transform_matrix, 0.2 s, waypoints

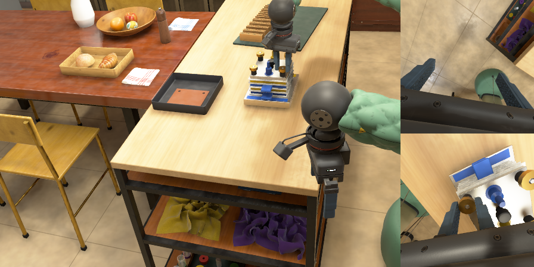R 667 -160 144, 0 -1 -100, 86 -51 0, 28. L 692 559 261, 0 0 -100, 0 -100 0, 110. Base. Camera 859 1207 927, 8 -80 -60, -99 0 -13
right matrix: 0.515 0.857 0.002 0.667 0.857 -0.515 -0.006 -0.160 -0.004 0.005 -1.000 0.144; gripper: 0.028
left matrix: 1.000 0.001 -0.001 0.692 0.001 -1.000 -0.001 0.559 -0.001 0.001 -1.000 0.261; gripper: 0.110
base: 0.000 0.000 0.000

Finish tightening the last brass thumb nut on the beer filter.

right matrix: 0.246 0.969 -0.002 0.667 0.969 -0.246 -0.006 -0.161 -0.006 -0.001 -1.000 0.144; gripper: 0.042
left matrix: 1.000 0.001 0.000 0.692 0.001 -1.000 0.000 0.559 0.000 0.000 -1.000 0.261
